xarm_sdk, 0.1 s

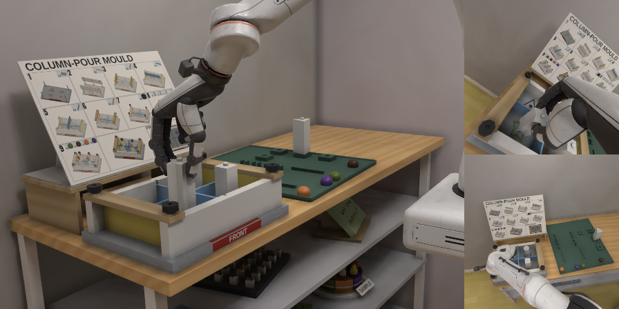R 578 337 163, -1 0 -100, 100 -3 -1, 29, tips 22 41 176, 34 95 178, 9 88 178, -15 61 80, -31 59 73. Base. Camera -125 1073 426, 60 -77 -23, -79 -61 -4
arm.set_servo_cartesian([578.4, 337.3, 163.2, -179.7, 0.0, 88.3])
arm.set_gripper_position(183)
arm.move_thumb(21.7, 40.7, 176.1)
arm.move_index(34.0, 94.7, 177.5)
arm.move_middle(9.1, 88.1, 177.6)
arm.move_ring(-14.7, 60.6, 79.7)
arm.move_little(-31.2, 59.3, 72.6)
base.move(0.0, 0.0, 0.0)

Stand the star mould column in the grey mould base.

arm.set_servo_cartesian([578.3, 338.5, 147.5, -179.7, -0.3, 88.1])
arm.set_gripper_position(93)
arm.move_thumb(23.0, 60.8, 170.2)
arm.move_index(32.1, 84.6, 174.7)
arm.move_middle(8.8, 78.9, 174.1)
arm.move_ring(-14.9, 60.8, 79.5)
arm.move_little(-30.6, 59.2, 72.5)
base.move(0.1, -0.1, 0.0)
